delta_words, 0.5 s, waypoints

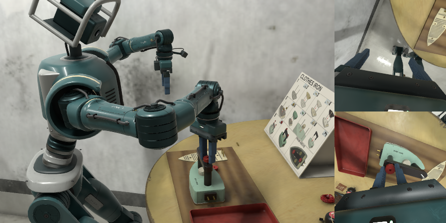R 104 535 1037, 0 100 0, -61 0 79, 26. L -22 459 1538, 0 100 1, 10 1 -99, 110. Base. Camera 1467, -1 35 94, 100 4 0

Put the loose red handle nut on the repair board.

R up 8 tipaway 0 close 26 L right 0 B500500500
